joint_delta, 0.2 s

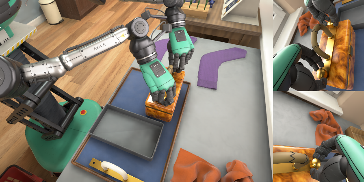R joints 66 0 -59 59 11 -91 81, 636 -16 848, 1 0 -100, 81 -58 0, 22, tips 15 28 124, 24 65 125, 6 65 125, -10 40 66, -22 39 59. L joints 64 22 -41 55 71 -69 -46, 652 138 848, 1 0 -100, -51 86 0, 22, tips 15 -27 124, 24 -64 125, 6 -64 125, -10 -40 66, -21 -39 60. Torso joints 245. Camera 662 -340 1270, -20 60 -78, 96 29 -3

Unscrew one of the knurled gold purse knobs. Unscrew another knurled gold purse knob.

R496507499512503505489482t501514496i499494498m500495498r500500497l501500498 L492507499519489508530484t501485496i499505498m500505497r500500497l501500497
